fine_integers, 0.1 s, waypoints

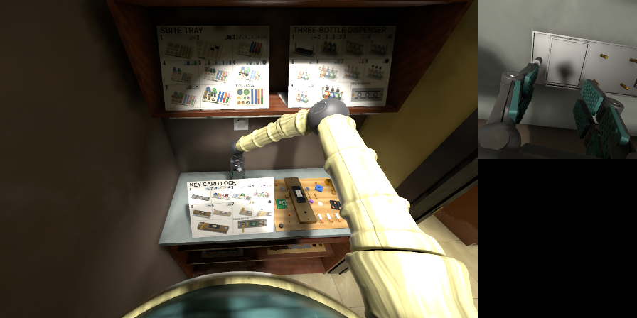R 845 -27 89, 1 1 -100, 14 99 1, 58. Base. Camera 135 -5 844, 76 -3 -65, -5 -100 0
84468,-2719,8911,2219,31249,93,5827,0,0,0

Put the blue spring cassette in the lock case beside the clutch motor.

84597,-7942,8851,1737,31355,4,5827,17,0,1
